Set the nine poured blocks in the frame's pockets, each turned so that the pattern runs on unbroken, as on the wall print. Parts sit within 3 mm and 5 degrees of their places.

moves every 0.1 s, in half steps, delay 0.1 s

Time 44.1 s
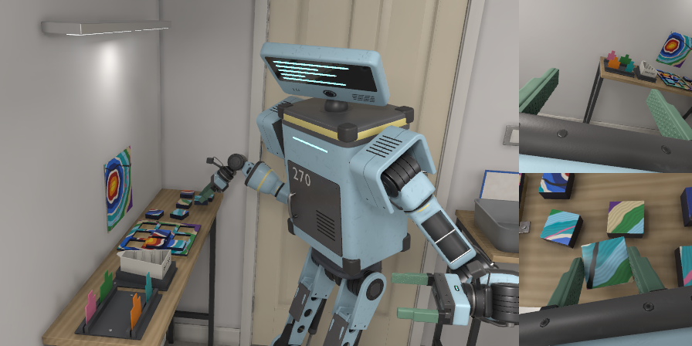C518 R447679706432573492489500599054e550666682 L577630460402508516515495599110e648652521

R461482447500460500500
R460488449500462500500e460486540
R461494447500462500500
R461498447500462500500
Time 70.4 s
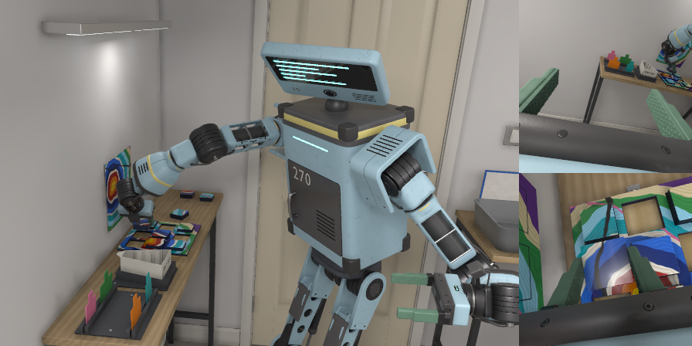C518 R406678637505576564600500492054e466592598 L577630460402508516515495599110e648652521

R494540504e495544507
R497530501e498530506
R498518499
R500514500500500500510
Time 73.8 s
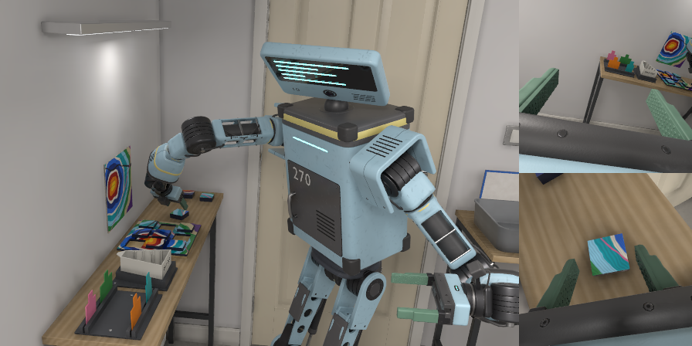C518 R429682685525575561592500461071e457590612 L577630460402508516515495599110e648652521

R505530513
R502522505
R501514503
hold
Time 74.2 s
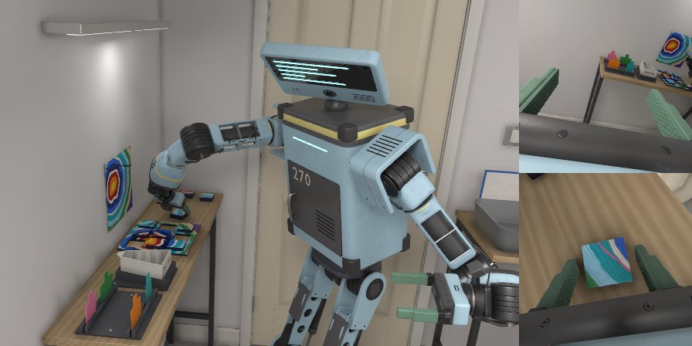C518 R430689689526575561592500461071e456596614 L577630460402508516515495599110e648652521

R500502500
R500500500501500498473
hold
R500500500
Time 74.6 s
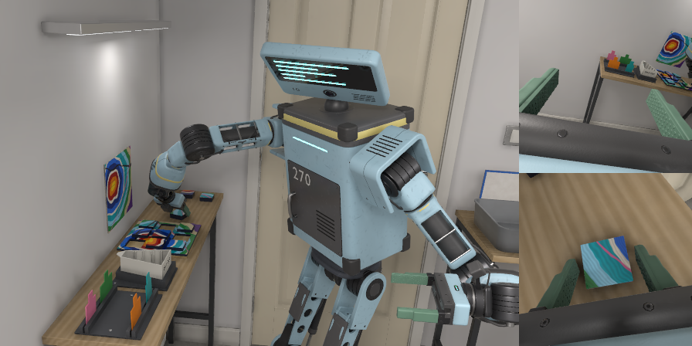C518 R431690689526575561592500461064e456597614 L577630460402508516515495599110e648652521

hold
hold
hold
R500480500
R501460498
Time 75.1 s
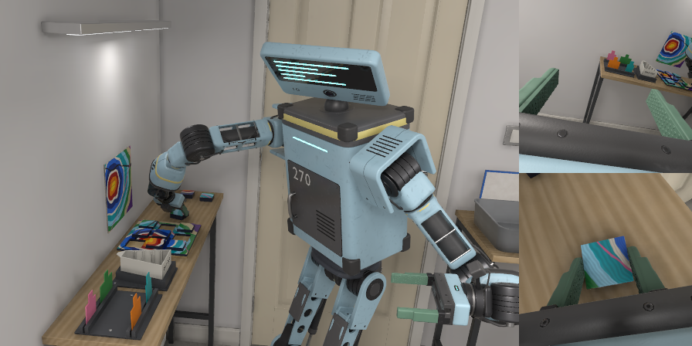C518 R431690689526574561592499461054e456597614 L577630460402508516515495599110e648652521

R500448494499492502500
R502450490500484500500e512448477
R502458486500474500500
R503472482500466500500
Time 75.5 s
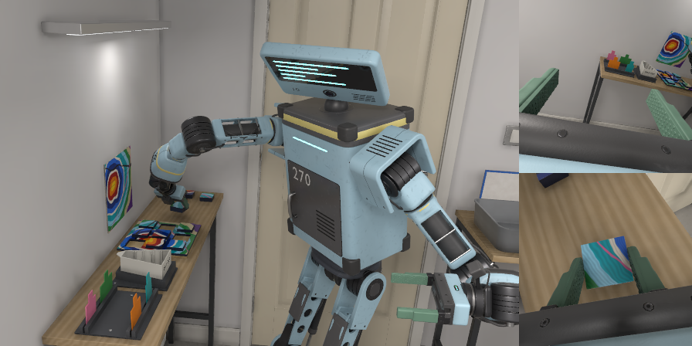C518 R431679687521575563595500469054e458585609 L577630460402508516515495599110e648652521

R502480479500462500500
R503488477500462500500
R502494479500462500500
R502500479500462500500
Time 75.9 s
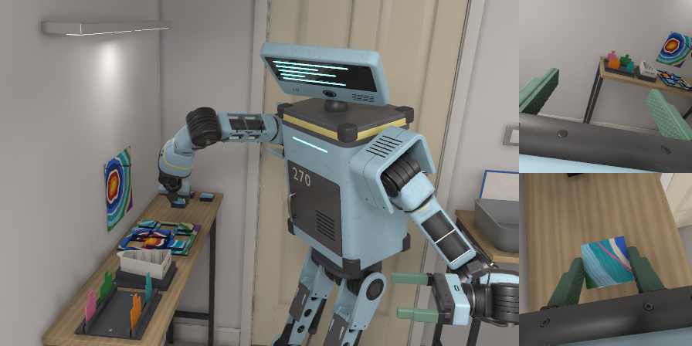C518 R431675683505575566600500493054e463581603 L577630460402508516515495599110e648652521

R503502477500462500500
R503500477500462500500
R502498479500462500500
R504500480500462500500
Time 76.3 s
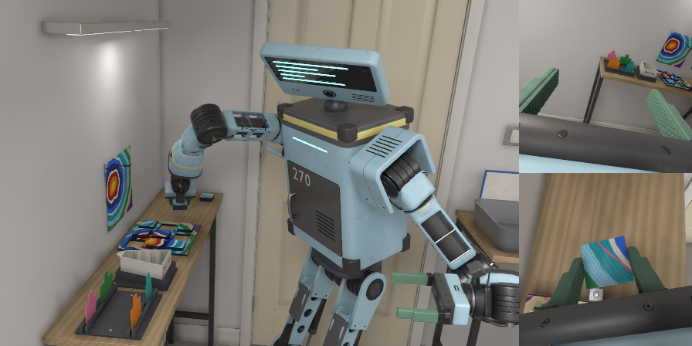C518 R432675679486575565598500522054e467577599 L577630460402508516515495599110e648652521

R502500479500462500500
R503502477500462500500
R503502477500462500500
R503500477500460500500e512506487
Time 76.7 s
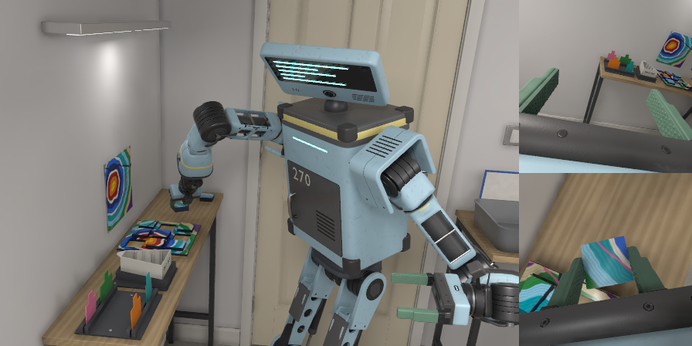C518 R432675674468575558588500548054e469575596 L577630460402508516515495599110e648652521

R503500477500462500500e510510487
R504500480500462500500
R504502480500462500500
R502498479500462500500
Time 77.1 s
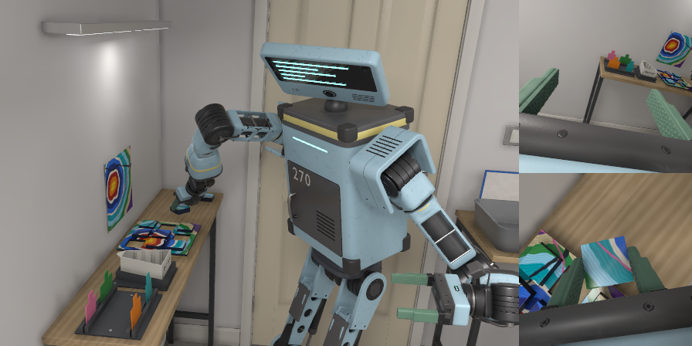C518 R433676670453575547570500571054e471577594 L577630460402508516515494599110e648652521

R503500477500462500500
R505500478500462500500
R505500478500462500500
R503500477500460500500
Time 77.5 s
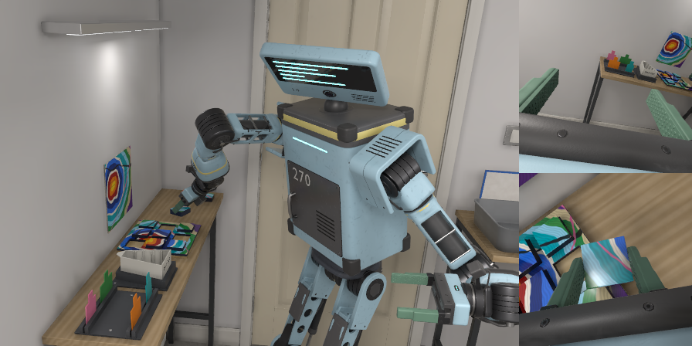C518 R434675665442575531547500588054e471580593 L577630460402508516515495599110e648652521

R503502477500460500500
R502500479500462500500
R504500480500462500500
R505500478500462500500
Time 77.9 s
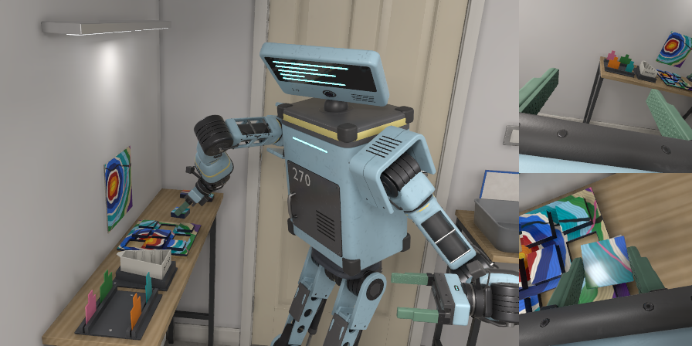C518 R434675660435575513520500598054e470585593 L577630460402508516515495599110e648652521

R505500478500462500500
R505500478500462500500
R505500478500462500500
R503502477500462500500
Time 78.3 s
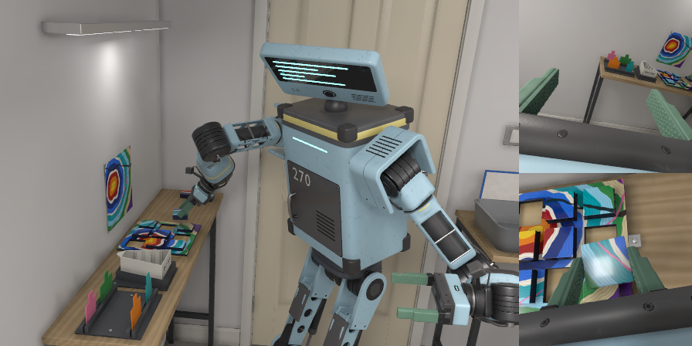C518 R436675655434575495491499600054e469591595 L577630460402508516515495599110e648652521

R503500477497462501500
R505500478497460501500
R505500478500460500500
R505500478500462500500
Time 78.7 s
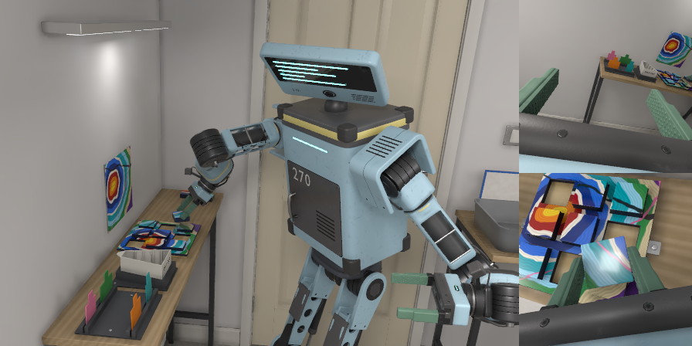C518 R436675650438575475463500593054e467596597 L577630460402508516515495599110e648652521

R505500478500462500500
R505500478500462500500
R505500478500462500500e495512511
R507500479500462500500e486494518
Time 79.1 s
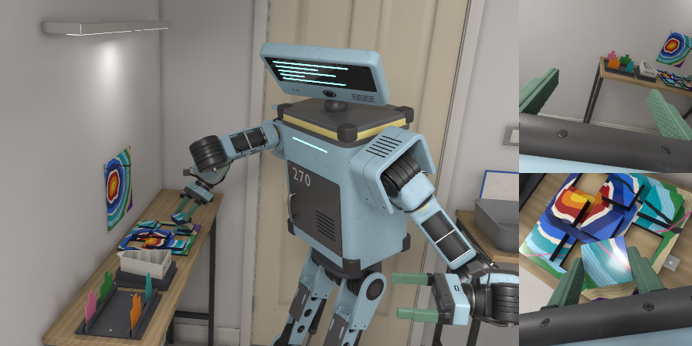C518 R437675646448575459438500579054e466601598 L577630460402508516515495599110e648652521

R507500479500462500500e483486519
R505502478500462500500e483484519
R503498477500462500500e487484516
R505500478501460498500e487482516
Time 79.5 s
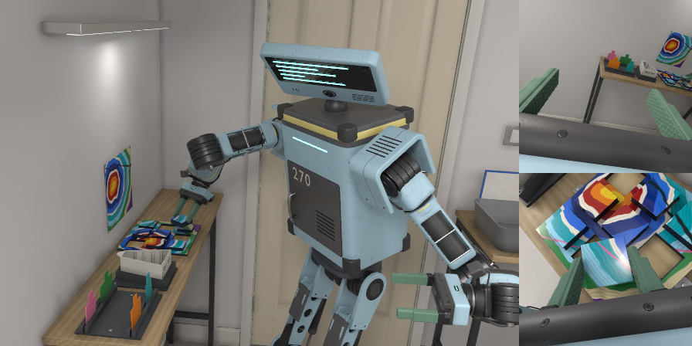C518 R438675641461575446419499558054e463599602 L577630460402508516515495599110e648652521

R507502479500460500500e494492510
R505504478500462500500e494492510
R506508481500462500500e494490510
R506510481500464500500e496502505
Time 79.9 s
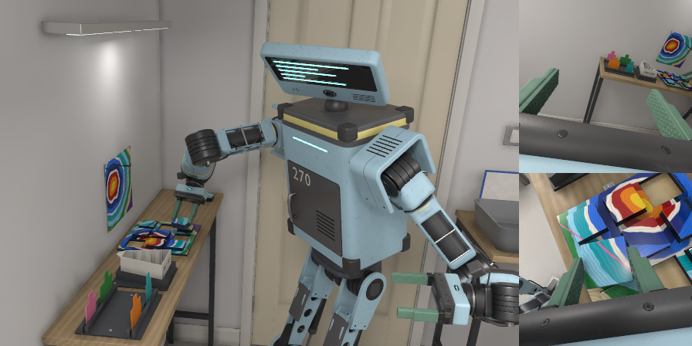C518 R440676636478575437405500532054e462597604 L577630460402508516515495599110e648652521

R504508484500470500500e503510499
R503512486501478498500
R501506492500488500500
hold
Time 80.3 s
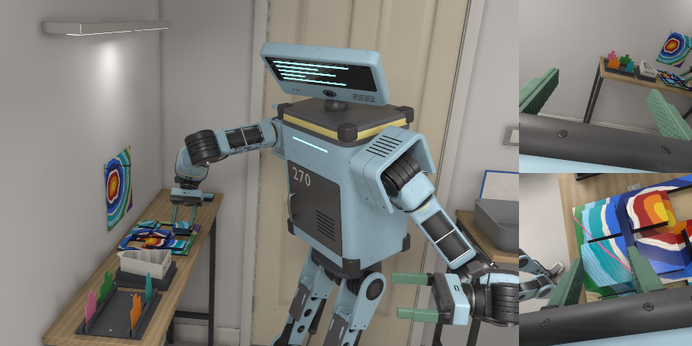C518 R440678633493575434401500510054e462598605 L577630460402508516515495599110e648652521

hold
hold
R497516501501502498500
R497532501503502499500
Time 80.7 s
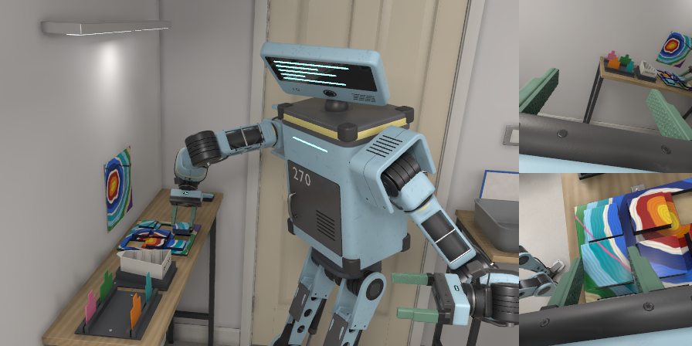C518 R440678632494575434400500508054e462598604 L577630460402508516515495599110e648652521

R497536501503500499500
R498528499
R500520500
R502516501500500500510
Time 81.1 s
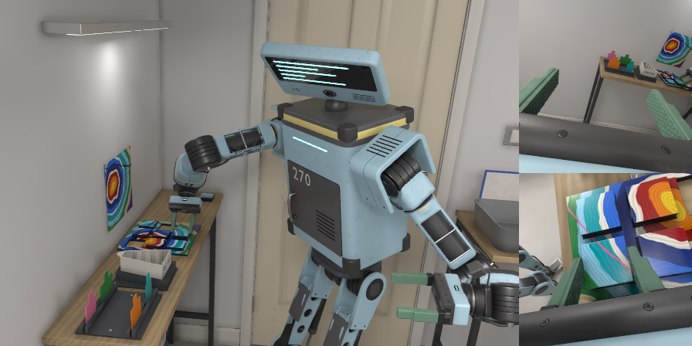C518 R440685632495576435400501508054e462603605 L577630460402508516515495599110e648652521

R500510500500500500507
hold
hold
hold
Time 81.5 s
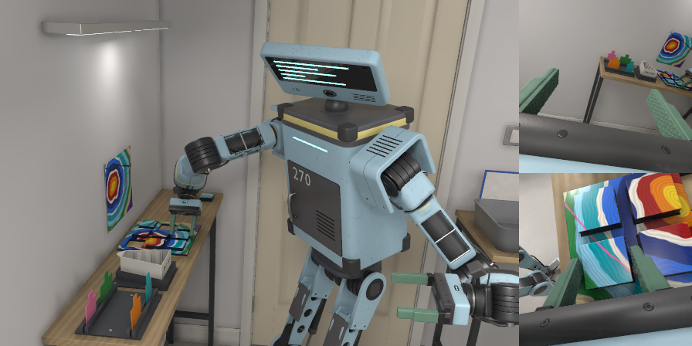C518 R440687633495576435400501509061e462604606 L577630460402508516515495599110e648652521

hold
R500480500
R501458503500502500500
R502450516500508500500
R505454535500516500510
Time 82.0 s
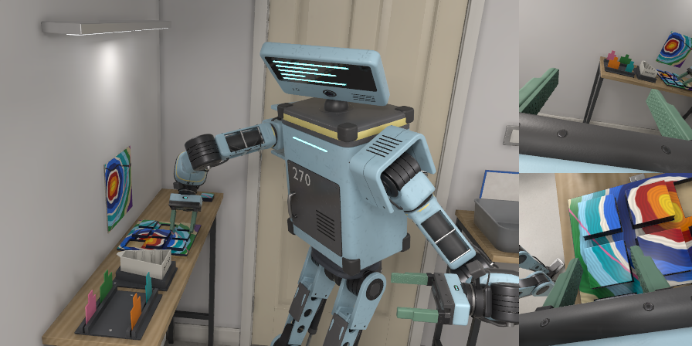C518 R440681633494576435400501510061e462601605 L577630460402508516515495599110e648652521

R507464561500526500500
R510474582499534502500e463474563
R511484589497538501500e456468581
R513490590498538499500e462480582
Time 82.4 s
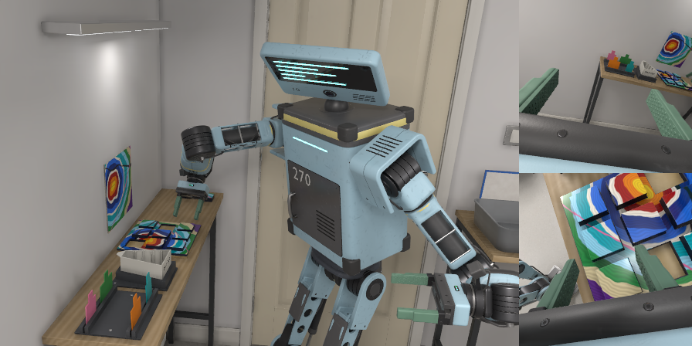C518 R442674647480575437405500530071e457596612 L577630460402508516515495599110e648652521

R515496590500538500500
R513498590500538500500e474490584
R513500590500538500500e478480595
R513500590499538502500
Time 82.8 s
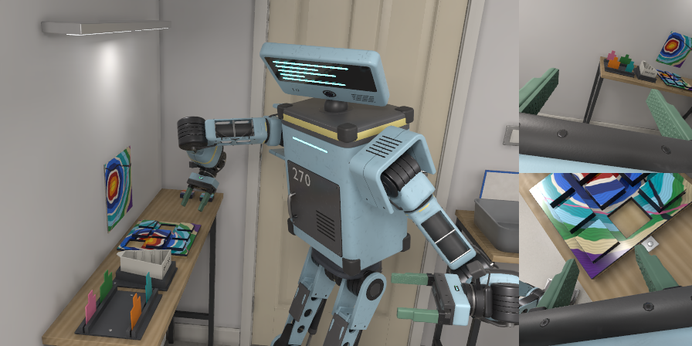C518 R445674666463575445417501556071e450593630 L577630460402508516515495599110e648652521

R513500590499540502500
R513502590500540500500
R513500590500538500500
R513500590500538500500
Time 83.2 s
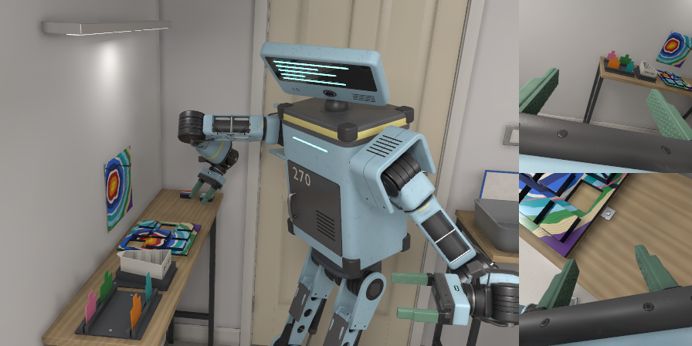C518 R448674685448574457437501578071e447592648 L577630460402508516515495599110e648652521

R513500590502538501500
R513500590501538503500
R514498588499538502500
R513500590500540500500
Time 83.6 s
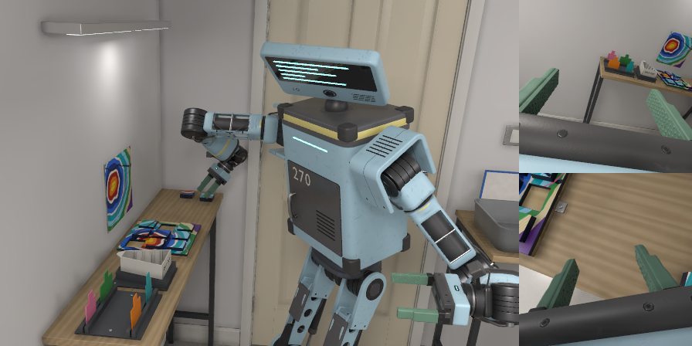C518 R451674705438574474461500592071e448593663 L577630460402508516515495599110e648652521

R513506590502540501500
R513510590501538503500
R513518590499538502500
R514524588500538500500
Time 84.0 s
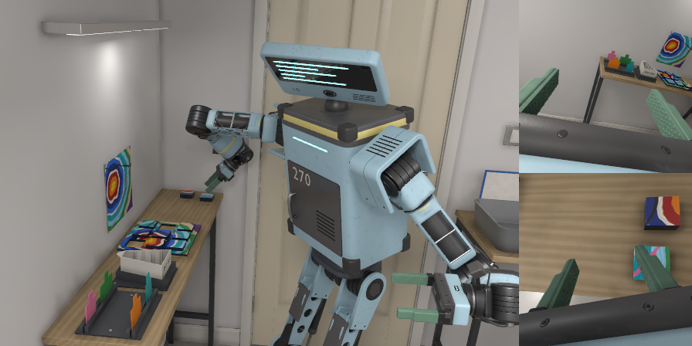C518 R453675724432573492489500599071e451592675 L577630460402508516515495599110e648652521

R510524569502530501500
R509522547502522501500
R503514523
hold
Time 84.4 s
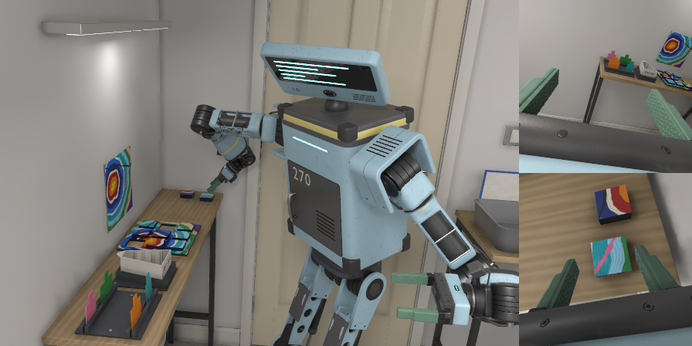C518 R455680737432573506509500600071e455594685 L577630460402508516515495599110e648652521

R500500500
hold
R498504499
R487518499501502498500
R478534500499502497500
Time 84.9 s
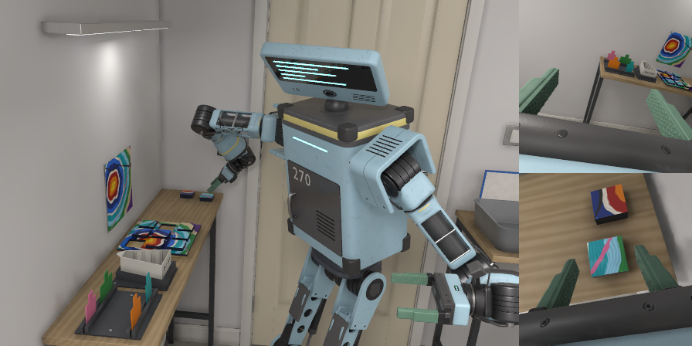C518 R455681738432573506509500600071e455594685 L577630460402508516515495599110e648652521

R478536500
R488530502
R495522502
R497514501
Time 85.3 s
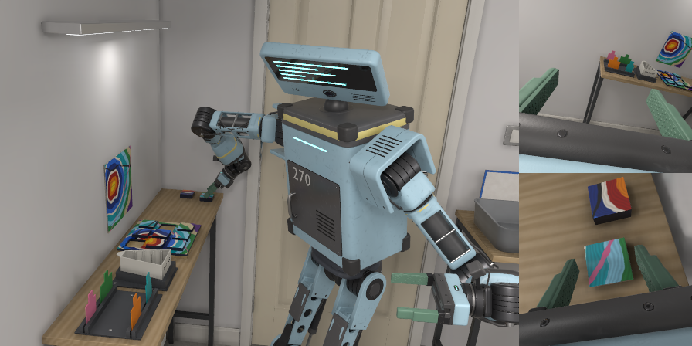C518 R451688738433574507510500599071e455596686 L577630460402508516515495599110e648652521

hold
hold
R498500499500500500473
hold
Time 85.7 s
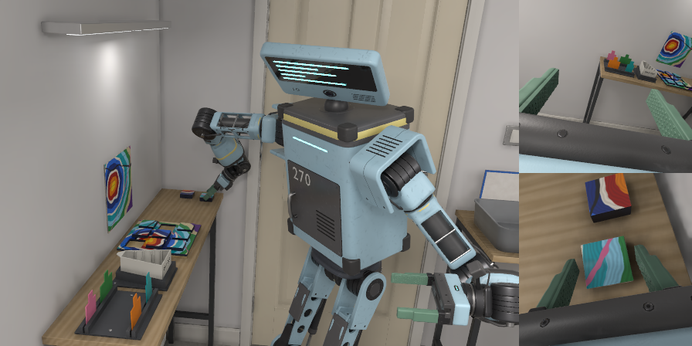C518 R451690738433574507510500599071e456597687 L577630460402508516515495599110e648652521

hold
hold
hold
hold
R500480500
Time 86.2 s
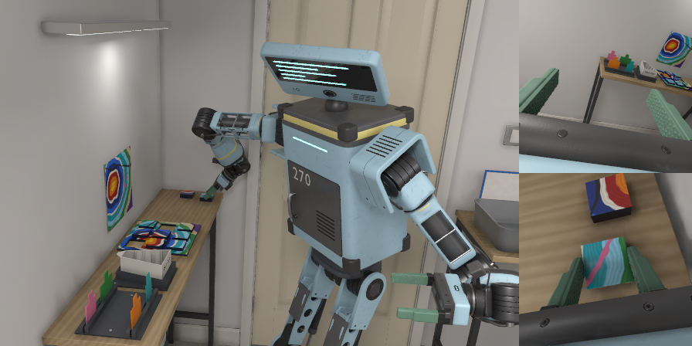C518 R451690738433574507510500599054e456597687 L577630460402508516515495599110e648652521

R499458497
R495446485
R490446468501500503500
R483454447
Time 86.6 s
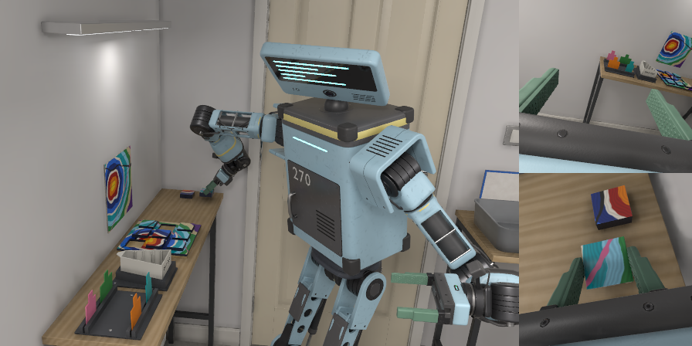C518 R451682736433574507510500599054e454593683 L577630460402508516515495599110e648652521

R475468429
R470480416
R468488409
R469494407
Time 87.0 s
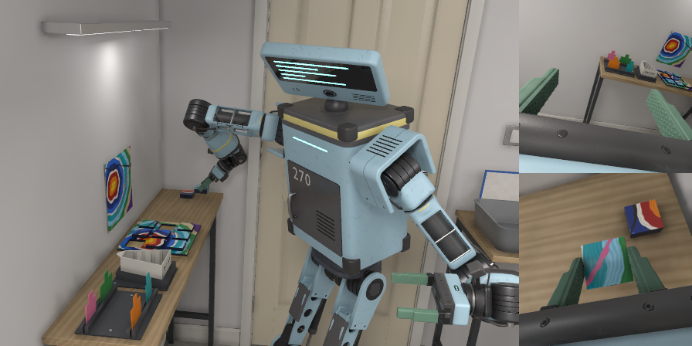C518 R446675722432573507511500599054e450586669 L577630460402508516515495599110e648652521

R469500407500498500500
R469500407
R468500405
R467500406
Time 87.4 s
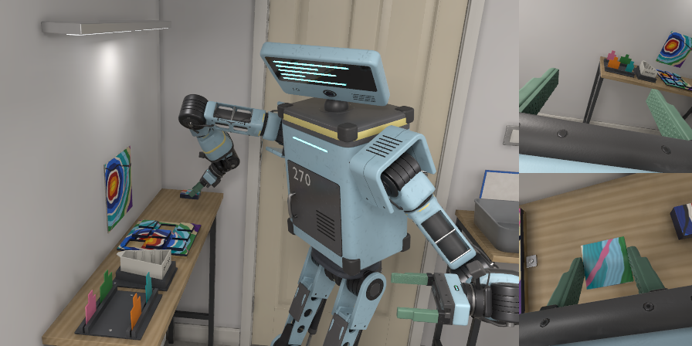C518 R439674702432573507510500600054e448579652 L577630460402508516515495599110e648652521

R469500407
R470500405
R469500407
R467502406498498499500e528490406
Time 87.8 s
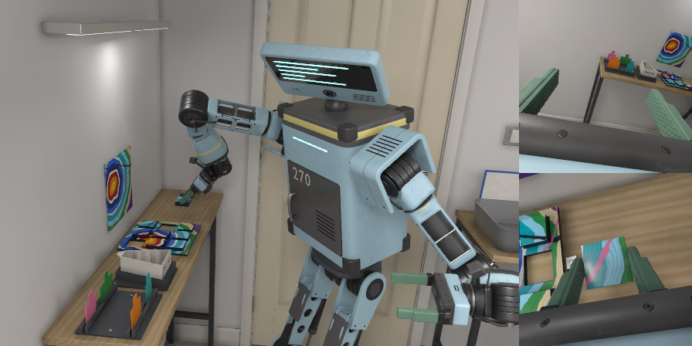C518 R433674682432573507510500600054e451573635 L577630460402508516515495599110e648652521

R469506407e538514382
R472510411e548530377
R473514418e551530393
R478514437e539520432
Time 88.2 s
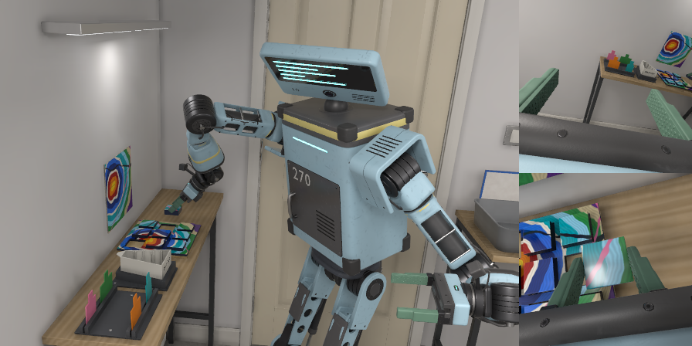C518 R426675663432573506509500600054e459575612 L577630460402508516515495599110e648652521

R487516458
R493508480
R499504493500498500500
hold
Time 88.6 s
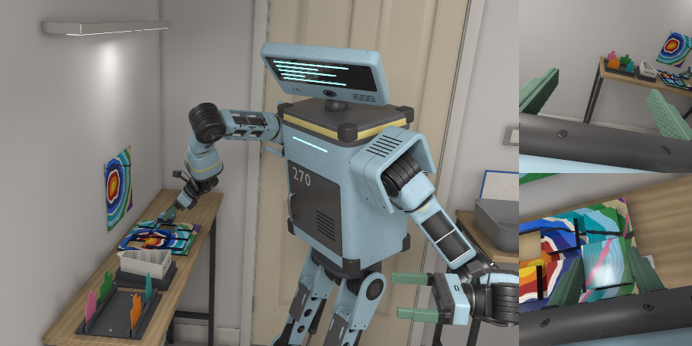C518 R423678653432573506509500600054e465578601 L577630460402508516515495599110e648652521

hold
R499518502
R501536503499500497500
R502538501
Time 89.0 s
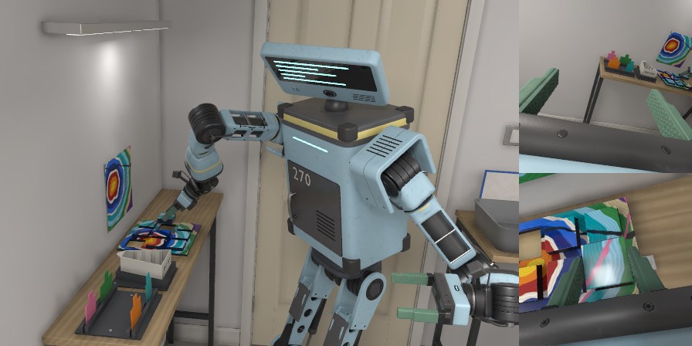C518 R423679653432573506508500600054e464579602 L577630460402508516515495599110e648652521

R500528500
R500520500
R500516500500500500510e504524491
R500510500500500500507
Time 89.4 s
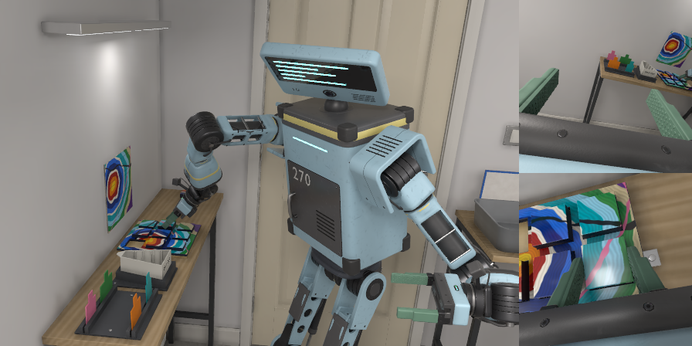C518 R423686653433574505508500600054e463585602 L577630460402508516515495599110e648652521

hold
hold
hold
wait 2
R500480500
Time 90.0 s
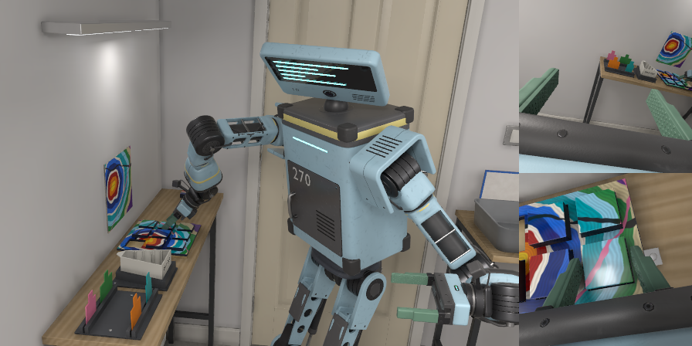C518 R423687653433574505508500600061e464587601 L577630460402508516515495599110e648652521

R501460503
R502452516
R503458534500500500510
R504466558e482492527
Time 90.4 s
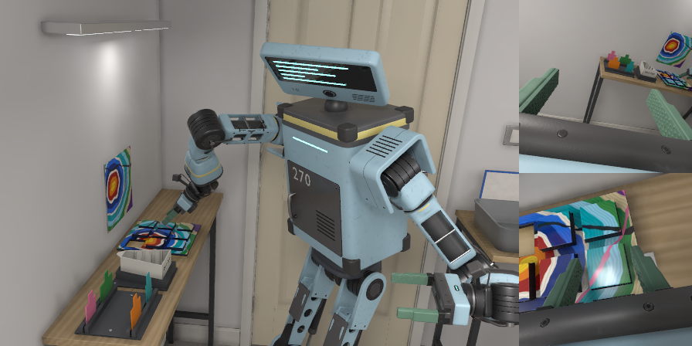C518 R423680654433574505508500600061e464581602 L577630460402508516515495599110e648652521

R507476577e476514533
R510484591e466522551
R511488600501502498500
R512494602
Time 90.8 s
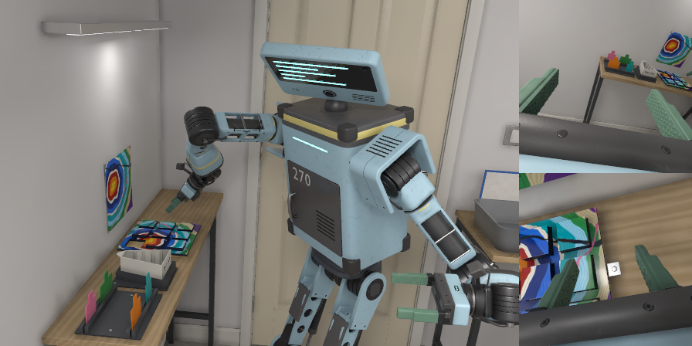C518 R425675669433574505508501600071e459582610 L577630460402508516515495599110e648652521

R510500602
R510500602
R511500600
R511500600501500498500
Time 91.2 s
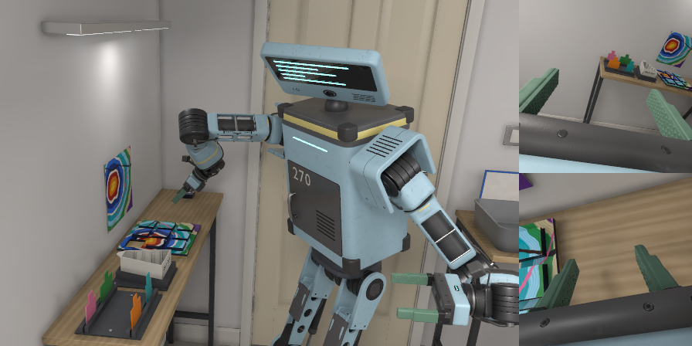C518 R427674694434575506509500600071e449588632 L577630460402508516515495599110e648652521

R511500600
R511500600
R513500600500502500500
R511504600
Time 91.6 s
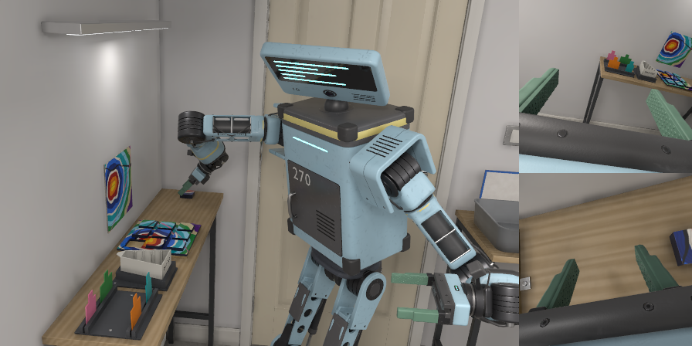C518 R429674713434575506509500600071e447592646 L577630460402508516515495599110e648652521

R512510598501502498500
R511518593
R511522584
R507524566
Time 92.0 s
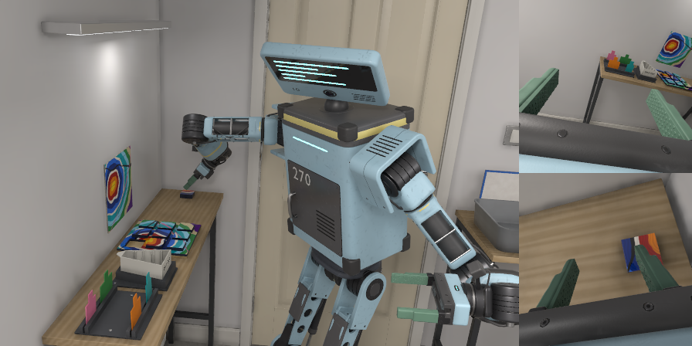C518 R431676734435576506510500599071e449598665 L577630460402508516515495599110e648652521

R505522545
R502512522
hold
hold
